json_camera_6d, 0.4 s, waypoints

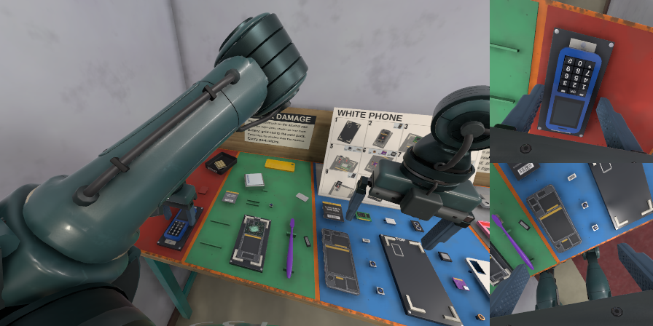R 258 115 339, 0 80 60, 87 29 -39, 110. L -187 158 539, -1 81 59, -97 -16 20, 66. Base. Head 29 37. Camera 488, 0 -80 -60
{"right": {"position": [0.258, 0.115, 0.339], "rotation": [0.486, -0.524, 0.699, 0.874, 0.291, -0.389], "gripper": 0.110}, "left": {"position": [-0.187, 0.158, 0.539], "rotation": [-0.253, 0.569, -0.782, -0.967, -0.155, 0.200], "gripper": 0.066}, "base": [0.000, 0.000, 0.000], "head": [0.507, 0.643]}

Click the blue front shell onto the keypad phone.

{"right": {"position": [0.258, 0.115, 0.339], "rotation": [0.486, -0.525, 0.699, 0.874, 0.292, -0.389], "gripper": 0.110}, "left": {"position": [-0.205, 0.080, 0.518], "rotation": [-0.253, 0.578, -0.776, -0.968, -0.151, 0.203], "gripper": 0.070}, "base": [0.000, 0.000, 0.000], "head": [0.504, 0.643]}
